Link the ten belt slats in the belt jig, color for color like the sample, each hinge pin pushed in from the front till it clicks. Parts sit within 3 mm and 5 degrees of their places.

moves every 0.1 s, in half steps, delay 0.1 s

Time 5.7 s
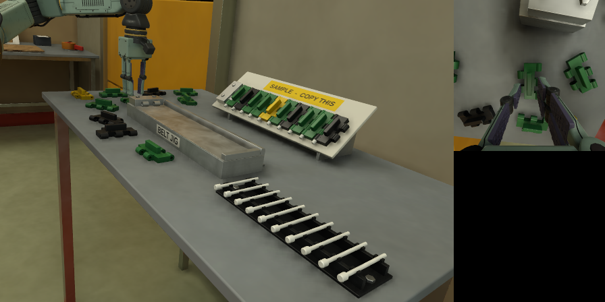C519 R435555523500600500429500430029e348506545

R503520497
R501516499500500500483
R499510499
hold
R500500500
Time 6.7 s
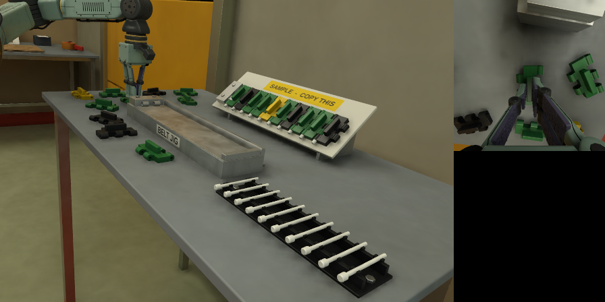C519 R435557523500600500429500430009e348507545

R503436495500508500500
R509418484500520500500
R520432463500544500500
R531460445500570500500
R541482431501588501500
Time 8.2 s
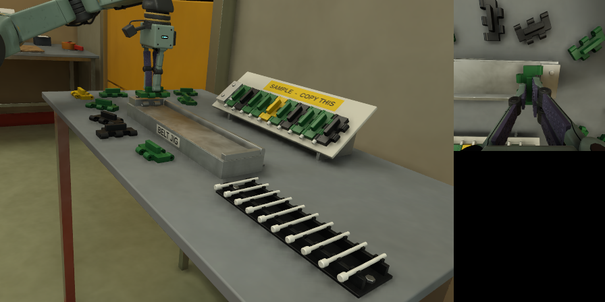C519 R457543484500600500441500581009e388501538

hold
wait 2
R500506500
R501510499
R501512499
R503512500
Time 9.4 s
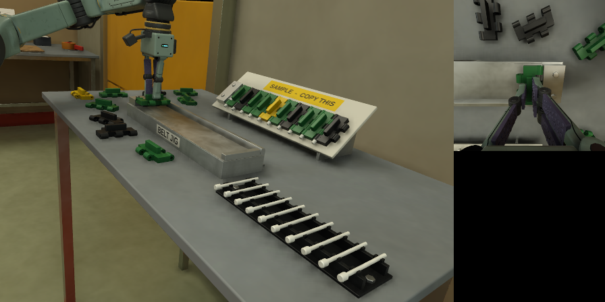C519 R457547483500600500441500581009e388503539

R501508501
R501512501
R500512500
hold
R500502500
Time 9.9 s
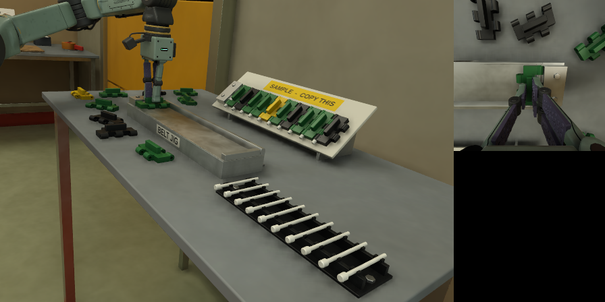C519 R457550483500600500441500581009e388504539

hold
hold
R500500500500500500511
hold
hold
hold
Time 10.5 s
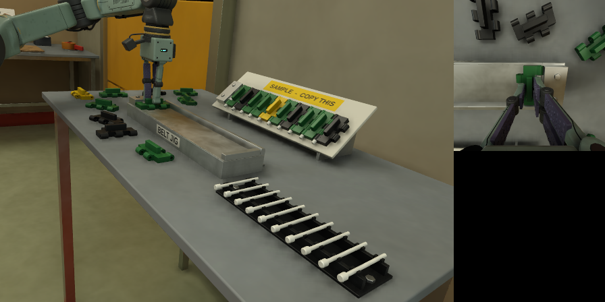C519 R457550483500600500441500581021e388504539

R500498500
R500484503
R498470510500498500509
R494468535500494500500
R487474563500492500500
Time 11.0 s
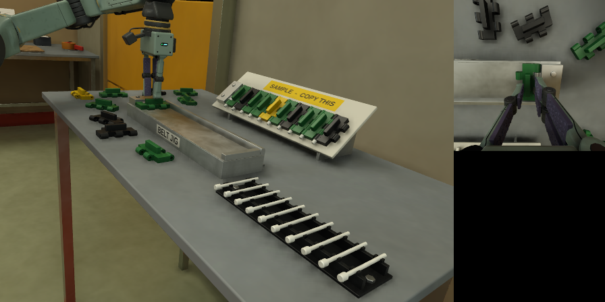C519 R457545487500600500439500580025e386502539

R481484587500488500500
R479496597500486500500e433492515
R480502604500484500500e424478509
R479502605500484500500e436488506
R479500605500486500500
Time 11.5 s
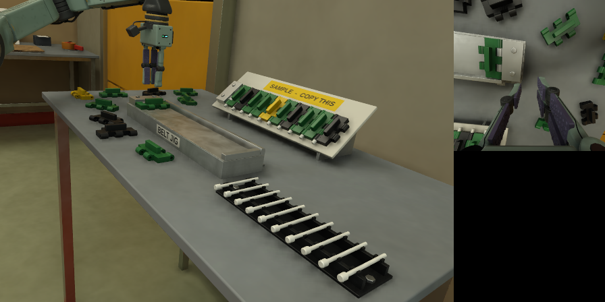C519 R451543513500600499430500571030e368500543

R479502605501486499500
R479502599503484500500
R479500602501484501500
R480500601501486501500
R480504601503486500500
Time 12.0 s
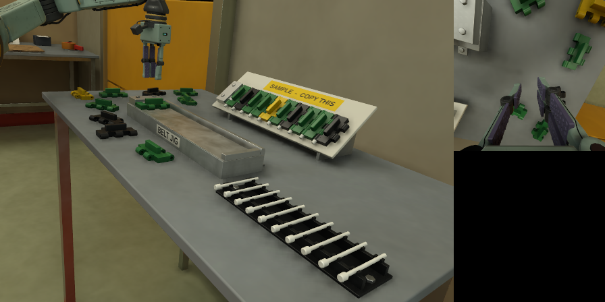C519 R446543539500600499421501561030e359503545

R479508599501486499500
R479514594500486500500
R486534569501490501500
R493550544503494500500
R498544518
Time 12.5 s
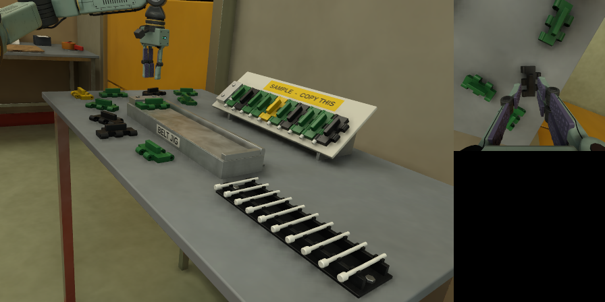C519 R441550563500600499414500551030e355508546

R500528506
R500514500
hold
R500500500500498500500
hold
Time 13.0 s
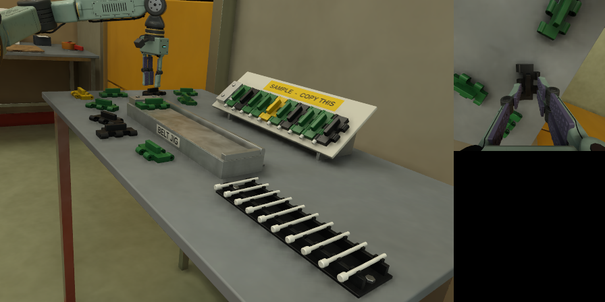C519 R441554564500600500414500551030e354510546

R501500499
hold
hold
R501510499500502500491
R503518497
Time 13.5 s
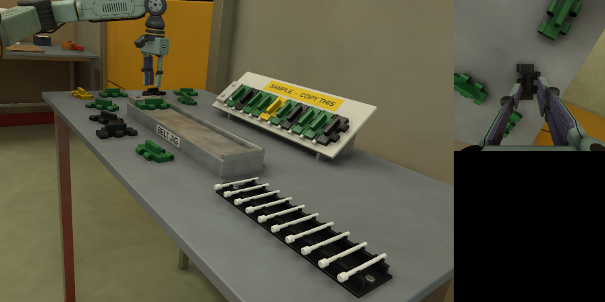C519 R441555564500600500414500551029e354510546

R503520500
R503516500500500500481
R500510500
hold
hold
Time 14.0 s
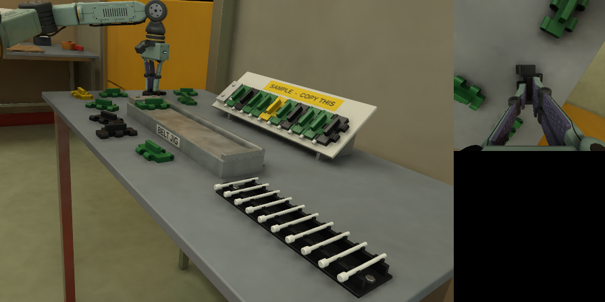C519 R442558564500600500414500551010e354512547

R500500500
hold
R500498500
R500484500
R501466499
R502438493500496500500
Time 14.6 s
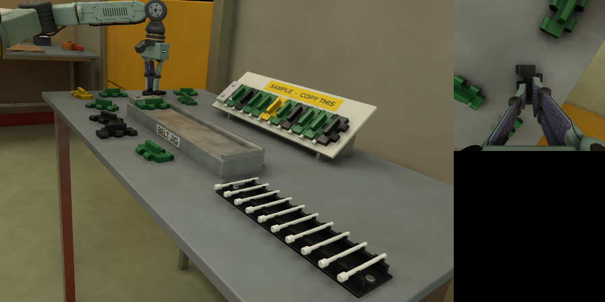C519 R442556564500600500414500551009e354510546

R504420486500488500500
R508428464500468500500
R515454441500446500500
R521476419500428500500
R524492406500418500500
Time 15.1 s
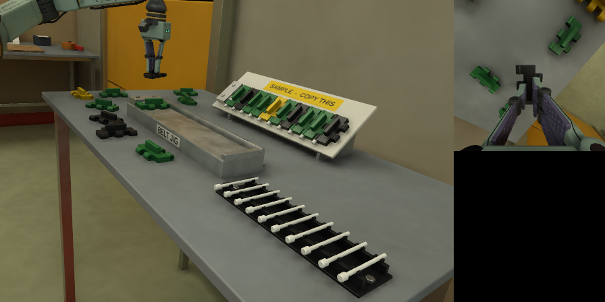C519 R444540554500600500403500522009e357500544

R524500401499412501500
R524500404497410500500e519458483
R525500399499408499500e524464484
R524500398499410499500e532482490
R524500401499412499500e541502498
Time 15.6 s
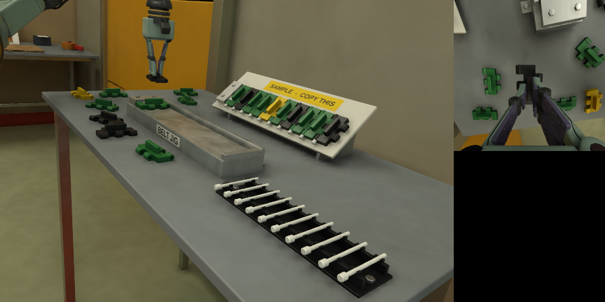C519 R451540526500600501418500442009e363491540

R525500402499410499500e551512500
R525500402497410500500e556504493
R524500401499410501500e560502489
R525500402500410500500e562498485
R524500401499410499500e563496481
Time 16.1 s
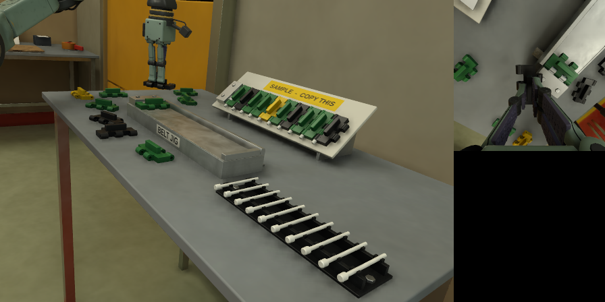C519 R457540499500600500489500401009e379491537

R522500408499416499500e561500481
R520502420500428500500e558504480
R515510438500444500500e549512486
R511520455499458499500e537522494
R506524476499476499500e520522501
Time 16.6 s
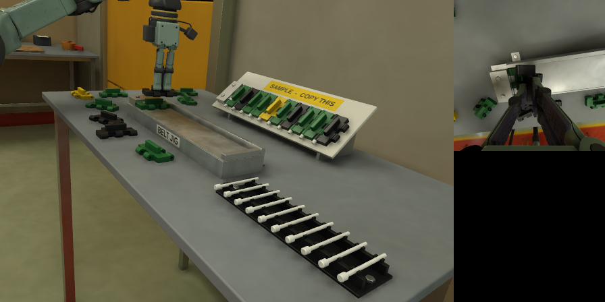C519 R462541479500600501550501413009e392492533

R502522493
hold
hold
R500500500
hold
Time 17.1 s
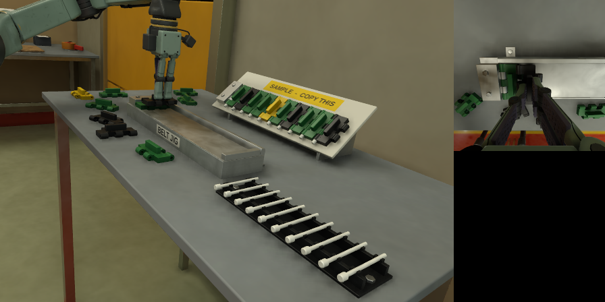C519 R463545476500600500559500419009e394495533

R500502500
R500506500
R500512500500498500500
R501510501
R503504503
R500502500
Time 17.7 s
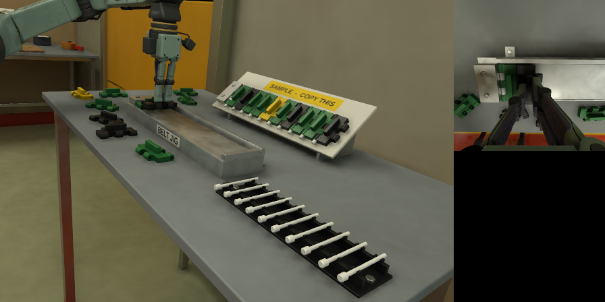C519 R463547476500600500559500420009e395496534

R495502497
R497506497
R501508501
R503510503
R501510501
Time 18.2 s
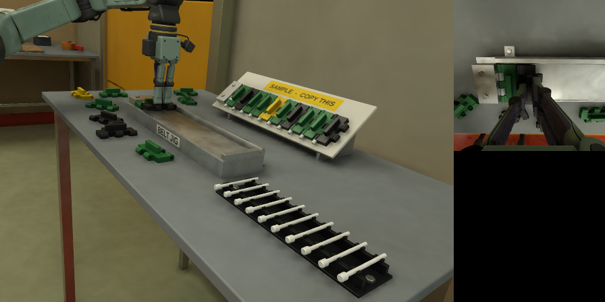C519 R463548476500600500559500420009e395496534

R500508500
hold
R500500500
hold
R500500500500500500511
hold
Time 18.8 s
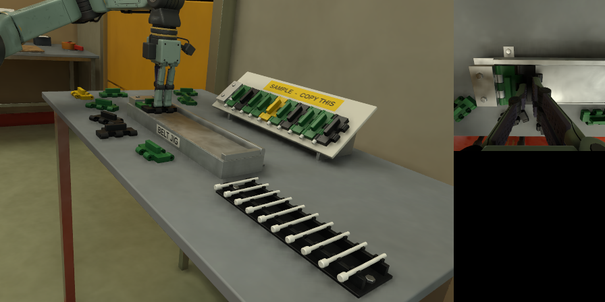C519 R463550476500600500559500420009e395497534

hold
hold
R500498500
R499484501
R494468508500500500509
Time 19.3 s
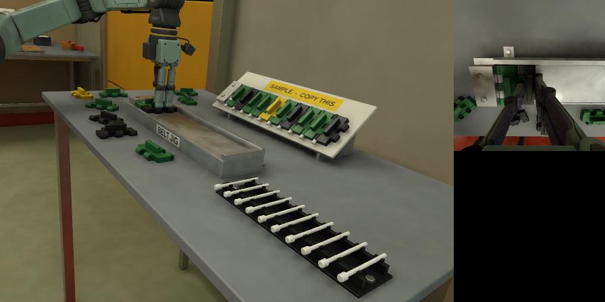C519 R463549476500600500559500420021e394497534

R476466530
R459476556500502500500
R445488573
R439498582
R436500584e409526530
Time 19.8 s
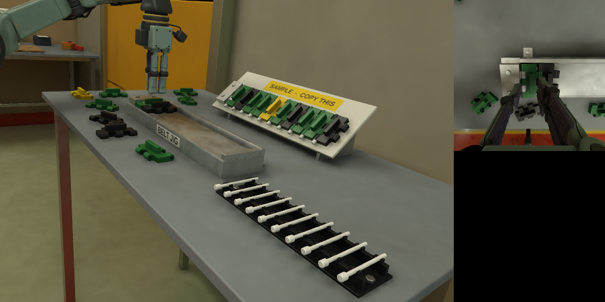C519 R455543487501600500559500419030e382496539

R434500586501502501500
R436502584
R436502587e401508506
R436502587e401494495
R436500584500502503500e410502492
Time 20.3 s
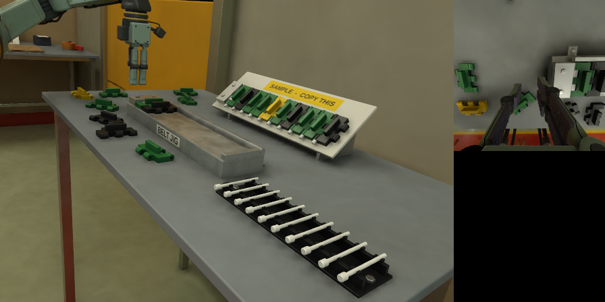C519 R435543513501600500558500418030e350501544

R436500584e413498487
R436502587e413488478
R436506584e423500480
R441514577500502500500
R456534561
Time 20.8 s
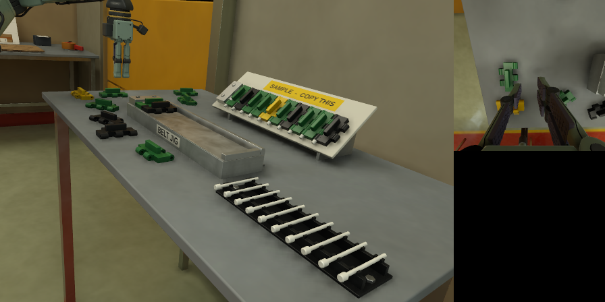C519 R418544536500600499557499418030e328503539

R472550538e468514491
R486546518e481496490
R496528504503500500500e491488492
R500514500
hold
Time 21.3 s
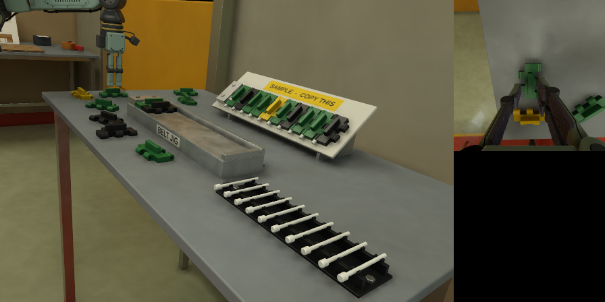C519 R412554543500600500556500417030e323504538

hold
hold
R501508499500500500491
R501518499
R501520499
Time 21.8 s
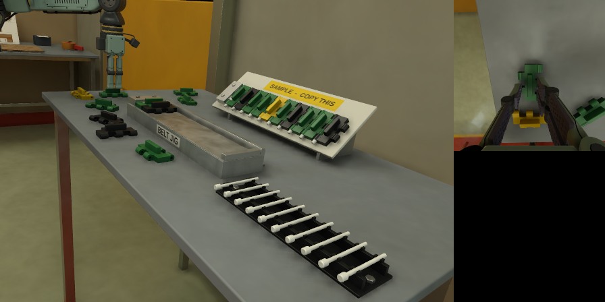C519 R413556543500600500556500417022e323505538

R501516499500500500484
R501508499
R500504500
hold
hold
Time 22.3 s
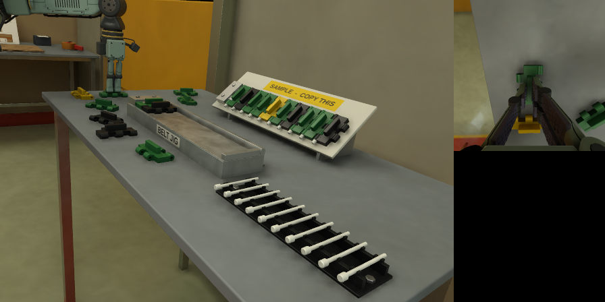C519 R413558543500600500556500417010e323506538

R500502500500500500496
R500498500
R500484500
R501464499500502500500
R504436496500508500500
R511416485500516500500
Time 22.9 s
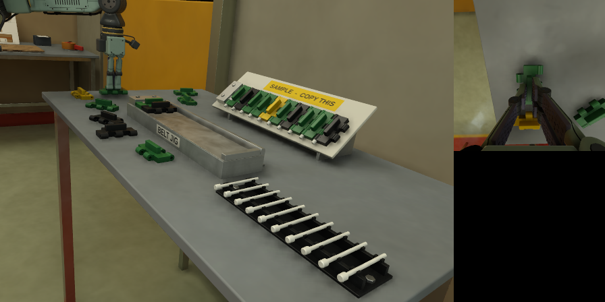C519 R413553542500600500555500417009e324503538

R527430465500540500500
R543456446501566501500
R552482432500582503500
R558494421499592501500
R563500417499600499500e578504518
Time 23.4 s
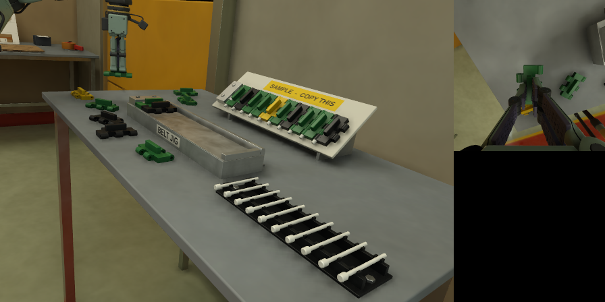C519 R423540529499600500503500400009e338500542

R563502417499600499500e577488508
R561500418500596500500
R560500420500596500500
R560500420499596499500
R561500418497596500500e591492491
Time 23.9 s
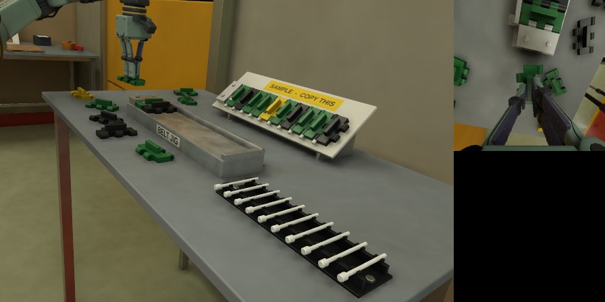C519 R438540508500600501427500432009e358500544

R561500418500598500500e592484482
R563500417499600499500e600502480
R562500420499598499500
R560500420499596499500
R555500424500590500500e583490461
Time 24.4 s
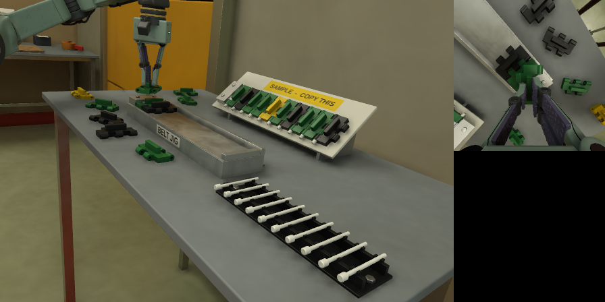C519 R457540484500600500404500529009e392501537

R552502432500582500500e567486461
R540508446499566499500e554502470
R529518461499548499500e542518481
R518524478500528497500e525518491
R506524492499510499500
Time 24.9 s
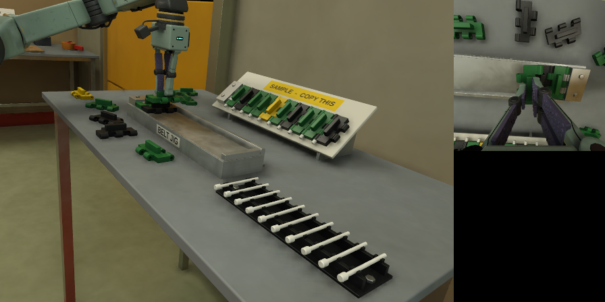C519 R468542469499600500437500578009e405501530

R500514500
R499502501500500500500
hold
hold
R501502501
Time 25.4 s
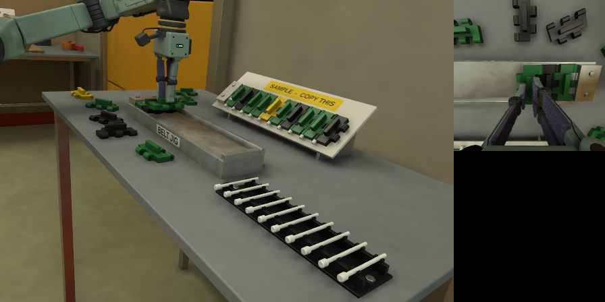C519 R469545468500600500441500581009e406503530

R503504503
R503508503
R501510501
R501508501
hold
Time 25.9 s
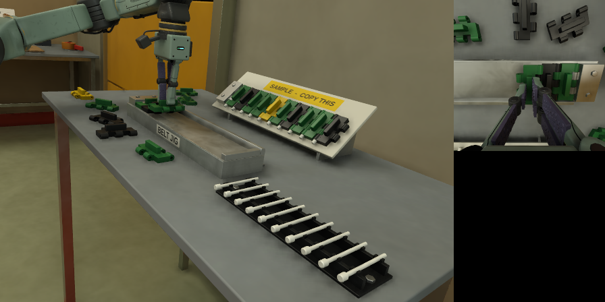C519 R469547468500600500441500581009e406504530

R500502500
R497502497
R499506499
R500508500
R500512500
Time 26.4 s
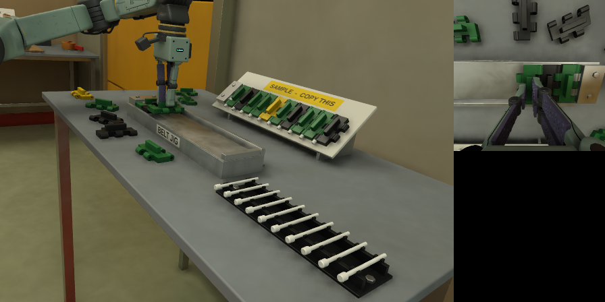C519 R469548468500600500441500581009e406505530

R500512500
hold
R500502500
hold
hold
R500502500500500500511
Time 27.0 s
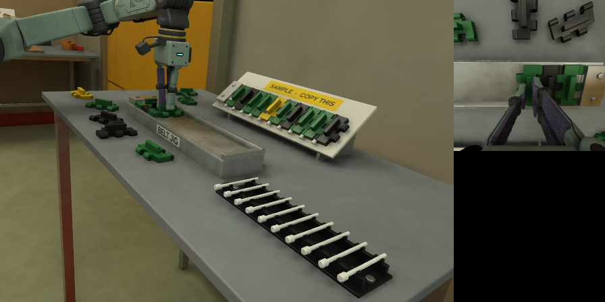C519 R469550468500600500441500581009e406505531

hold
hold
hold
R501490501
R501474504500498500500
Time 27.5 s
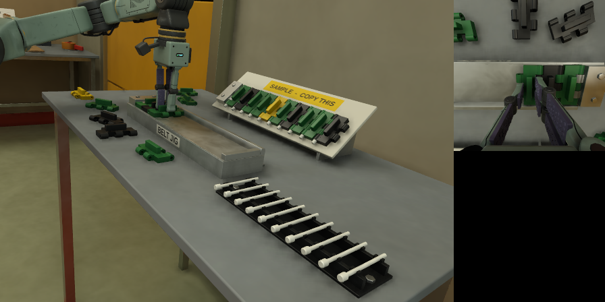C519 R469549468500600500441500581020e406505531

R500468521500490500510
R502470547500478500500
R502480574500466500500
R503492594500456500500
R504500604500450500500
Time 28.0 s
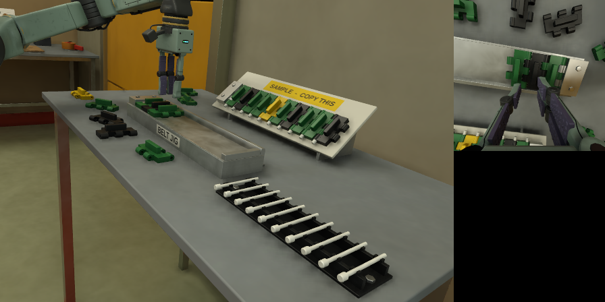C519 R470543484500600500423500564031e398502535

R504502604500450500500
R503500608500450500500
R504500606503450500500
R506502605503450500500
R504502604501452499500
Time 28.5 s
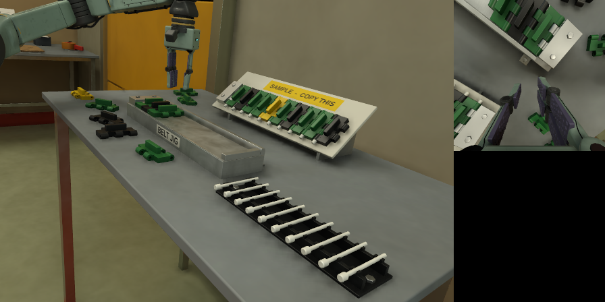C519 R471543512500600500402500521031e387502539

R503502608500450500500
R503500605500450500500
R504504604503452500500
R505508598503454500500
R503522584501460499500
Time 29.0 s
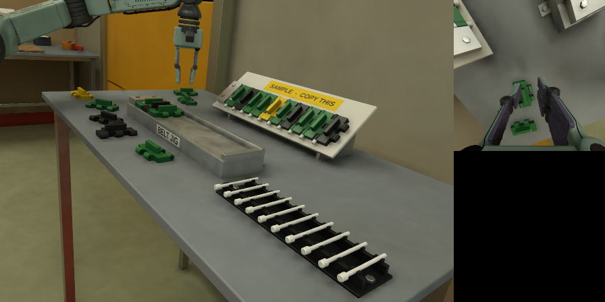C519 R472544541499600499403499475031e384502540

R503544557501474499500
R503550530503486500500
R502538509
R500522500
hold
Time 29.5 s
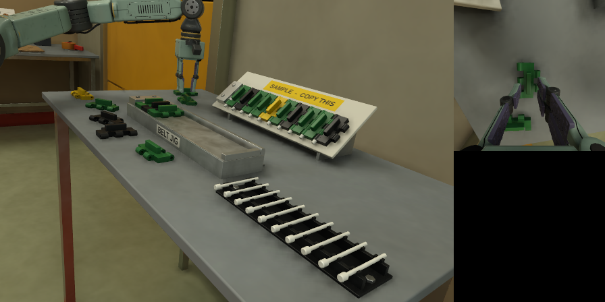C519 R472554550500600500408500462031e383507542

hold
hold
R501510499500500500491
R504518499
R504522499
R501516499500500500481
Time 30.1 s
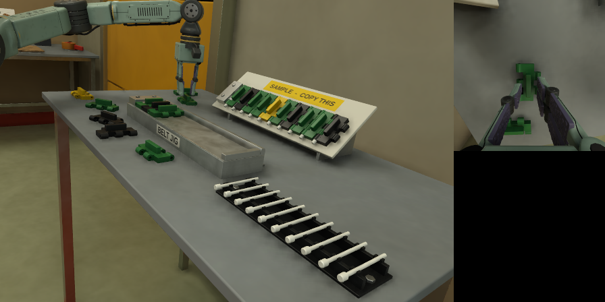C519 R472557549500600500408500462022e383509542

R500510500
hold
hold
hold
hold
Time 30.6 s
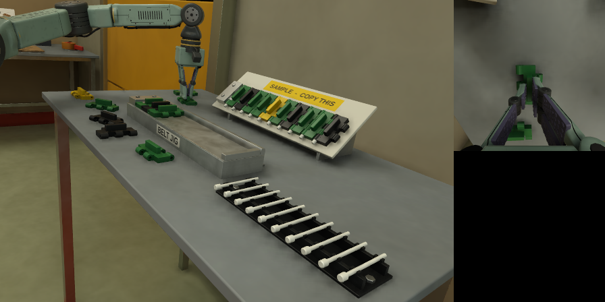C519 R472559549500600500408500462010e383509542

R500496500500500500497
R500482500500500500497
R500464497500500500497
R500436492500496500500
R500418479500488500497
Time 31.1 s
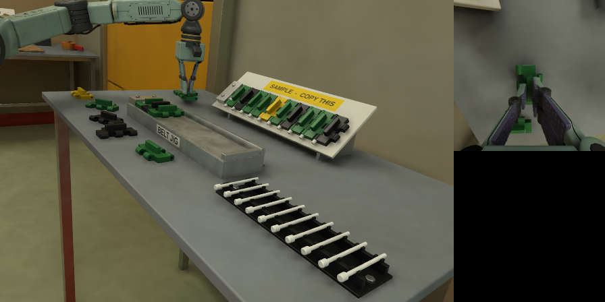C519 R472551549500600500408500461009e384505541

R501430450500470500497
R503454422500454500500
R502480404500444500500
R503494395500440500500
R502500391497436500500
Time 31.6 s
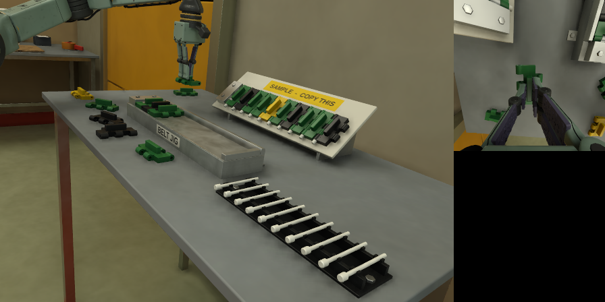C519 R473540527500600501433501426009e385496538

R502500391497436500500
R502500391497436500500
R502500391500436500500e529494485
R503500393500436500500e538502485
R503502393497436500500e545508484
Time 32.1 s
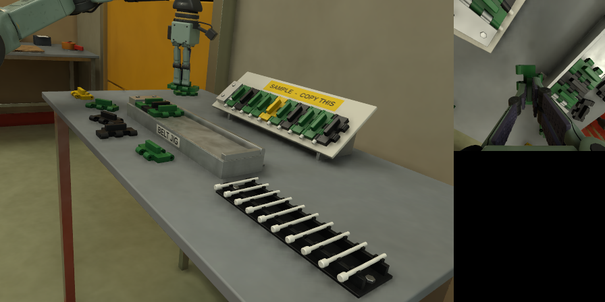C519 R473540500500600501481501402009e389492534

R503500393497436500500e544498477
R503500395500438500500e547496471
R502498394500438500500e551498467
R501502400499440499500e553506469
R502510418499450499500e548516476
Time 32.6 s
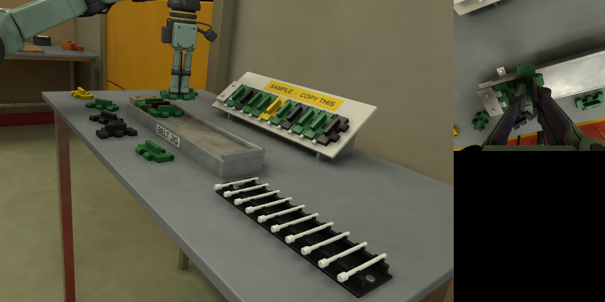C519 R474540468500600501544501410009e405492525

R502518442499466501500
R502524469499480501500
R501522489
R500512497499498499500
R500504500
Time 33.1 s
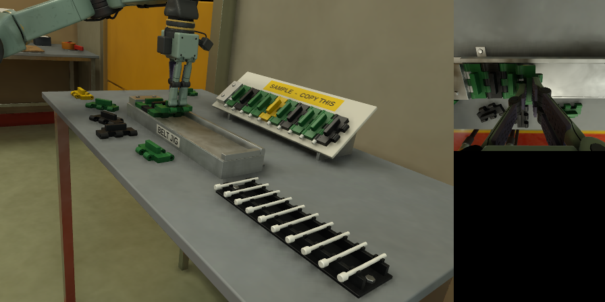C519 R474545460500600500559500419009e410494523

hold
hold
R501508501
R501514501
R501510501
R501502501
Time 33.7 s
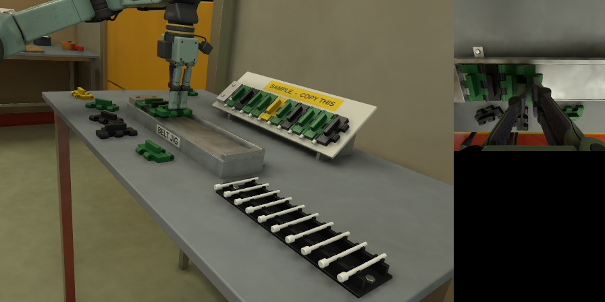C519 R475547460500600500559500419009e410495523

R500500500
R496502498
R497506497
R500508500
R501512501
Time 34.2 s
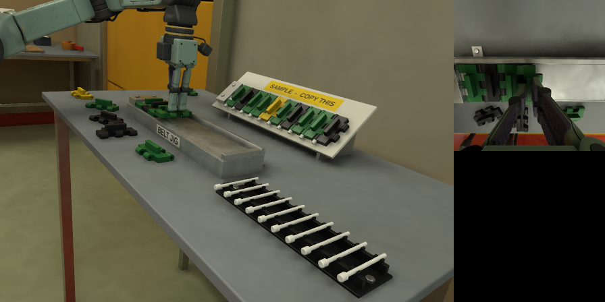C519 R474548460500600500559500419009e410495523

R501512501
hold
R500502500
hold
hold
R500500500500500500510
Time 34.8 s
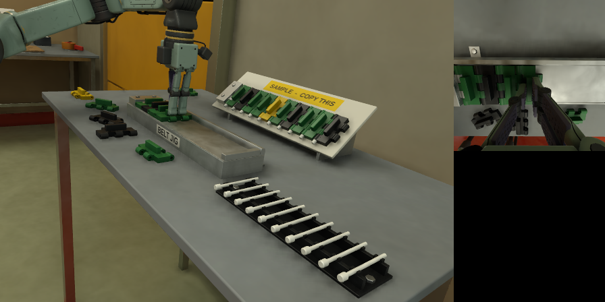C519 R474550460500600500559500419009e410496524

hold
hold
hold
R500498500
R499484501
